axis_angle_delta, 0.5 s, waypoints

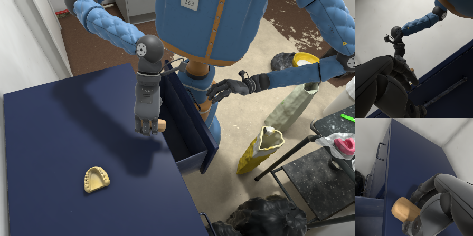R 538 -5 1058, -2 1 -100, 96 26 -2, 31, tips 17 22 124, 26 70 125, 6 69 124, -15 69 121. L 276 134 947, 58 -58 -57, -40 40 -82, 40, tips 16 -19 123, 26 -75 124, 6 -75 125, -15 -75 121. Camera 840 150 1632, -52 -14 -85, -36 93 7

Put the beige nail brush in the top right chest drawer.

right position: -6.4 2.5 0.5; rotation: 0.06 0.32 -0.94 34.3; gripper: 1.6; thumb: 0.1 1.9 -0.4; index: -0.1 -1.0 -0.2; middle: 0.0 -0.5 -0.1; ring: 0.0 -0.3 -0.1
left position: 0.0 0.0 0.0; thumb: 0.0 0.1 0.0; index: 0.0 0.0 0.0; middle: 0.0 0.0 0.0; ring: 0.0 0.0 0.0
